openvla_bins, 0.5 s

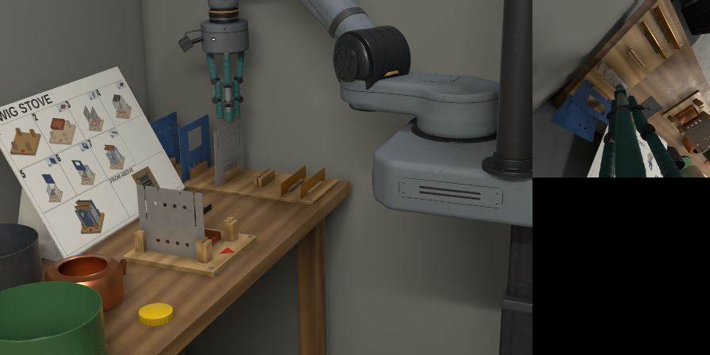R -82 -140 1927, 3 95 31, 90 11 -42, 25. Base. Camera 638, -3 -95 -32

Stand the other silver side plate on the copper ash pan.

128 141 134 128 129 129 51 128 128 128
